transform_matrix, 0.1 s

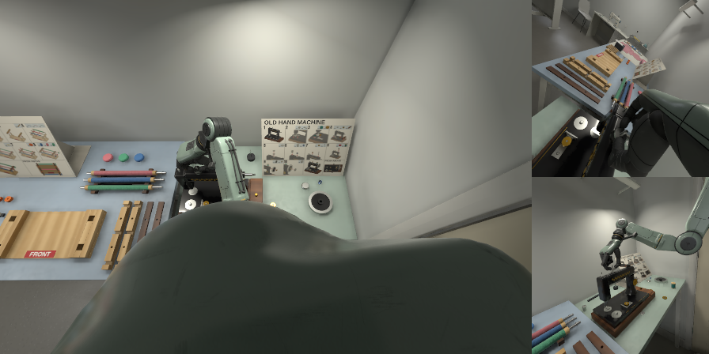R 578 79 251, 2 0 -100, 41 91 1, 11, tips 22 35 129, 23 76 131, 8 54 76, -14 52 68. Base. Camera 90 -23 982, 43 -17 -89, -36 -93 0
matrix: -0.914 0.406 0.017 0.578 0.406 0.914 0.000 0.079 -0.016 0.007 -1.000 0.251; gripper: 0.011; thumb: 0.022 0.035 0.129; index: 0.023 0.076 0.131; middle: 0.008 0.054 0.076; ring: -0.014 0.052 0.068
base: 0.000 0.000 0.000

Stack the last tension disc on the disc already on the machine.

matrix: -0.914 0.406 0.019 0.578 0.406 0.914 0.000 0.079 -0.017 0.008 -1.000 0.246; gripper: 0.000; thumb: 0.023 0.042 0.126; index: 0.025 0.068 0.127; middle: 0.008 0.053 0.076
